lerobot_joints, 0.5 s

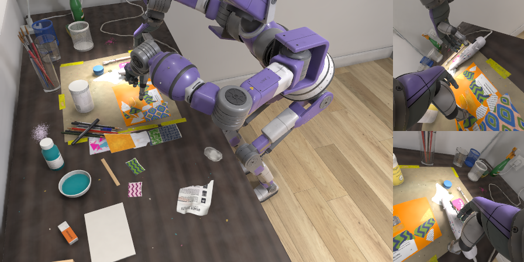R joints 150 54 -87 126 -89 111 -47, 465 -196 88, -5 26 -96, 45 -86 -26, 64, tips 15 8 124, 21 86 125, 4 86 125, -13 87 122. L joints 132 25 -78 91 101 -65 -31, 562 -50 61, 17 -1 -99, 5 100 0, 39, tips 15 -10 125, 15 -84 125, 6 -44 74, -10 -40 66. Torso joints 182. Camera 788 844 770, -32 -63 -71, -89 45 0
{"right_j1.pos": 150.4, "right_j2.pos": 54.4, "right_j3.pos": -87.1, "right_j4.pos": 126.1, "right_j5.pos": -88.6, "right_j6.pos": 110.9, "right_j7.pos": -47.1, "right_grip.pos": 66, "right_thumb_x.pos": 15.0, "right_thumb_y.pos": 7.5, "right_thumb_z.pos": 124.1, "right_index_x.pos": 21.1, "right_index_y.pos": 86.0, "right_index_z.pos": 125.0, "right_middle_x.pos": 3.9, "right_middle_y.pos": 86.2, "right_middle_z.pos": 125.2, "right_ring_x.pos": -12.5, "right_ring_y.pos": 86.7, "right_ring_z.pos": 121.9, "left_j1.pos": 132.0, "left_j2.pos": 25.4, "left_j3.pos": -77.9, "left_j4.pos": 91.4, "left_j5.pos": 100.7, "left_j6.pos": -65.5, "left_j7.pos": -30.7, "left_grip.pos": 41, "left_thumb_x.pos": 14.8, "left_thumb_y.pos": -9.8, "left_thumb_z.pos": 124.6, "left_index_x.pos": 14.8, "left_index_y.pos": -84.1, "left_index_z.pos": 125.4, "left_middle_x.pos": 6.5, "left_middle_y.pos": -43.8, "left_middle_z.pos": 74.2, "left_ring_x.pos": -9.8, "left_ring_y.pos": -40.2, "left_ring_z.pos": 66.0, "t1.pos": 182.0}

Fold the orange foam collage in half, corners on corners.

{"right_j1.pos": 151.2, "right_j2.pos": 54.4, "right_j3.pos": -88.9, "right_j4.pos": 122.1, "right_j5.pos": -80.7, "right_j6.pos": 115.6, "right_j7.pos": -28.1, "right_grip.pos": 66, "right_thumb_x.pos": 15.1, "right_thumb_y.pos": 7.5, "right_thumb_z.pos": 124.1, "right_index_x.pos": 21.0, "right_index_y.pos": 86.2, "right_index_z.pos": 125.0, "right_middle_x.pos": 4.0, "right_middle_y.pos": 86.1, "right_middle_z.pos": 125.2, "right_ring_x.pos": -12.5, "right_ring_y.pos": 86.4, "right_ring_z.pos": 121.9, "left_j1.pos": 131.4, "left_j2.pos": 23.6, "left_j3.pos": -78.1, "left_j4.pos": 90.2, "left_j5.pos": 100.8, "left_j6.pos": -65.4, "left_j7.pos": -32.2, "left_grip.pos": 41, "left_thumb_x.pos": 14.7, "left_thumb_y.pos": -10.3, "left_thumb_z.pos": 124.6, "left_index_x.pos": 14.8, "left_index_y.pos": -84.2, "left_index_z.pos": 125.5, "left_middle_x.pos": 6.5, "left_middle_y.pos": -43.7, "left_middle_z.pos": 74.2, "left_ring_x.pos": -9.8, "left_ring_y.pos": -40.2, "left_ring_z.pos": 66.1, "t1.pos": 181.3}
